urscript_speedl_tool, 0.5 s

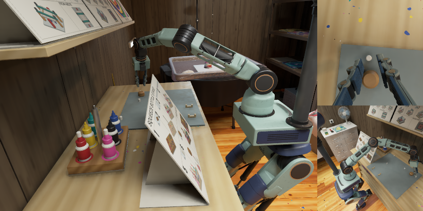R -142 408 1312, -12 93 36, 95 0 32, 30. Base. Camera 1342, -3 40 92, 100 7 0

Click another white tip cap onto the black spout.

speedl(in_tool([-0.008, -0.010, 0.078, 0.00, 0.00, 0.00]), a=5)
rq_move(199)
set_base([0.000, 0.002, 0.000])
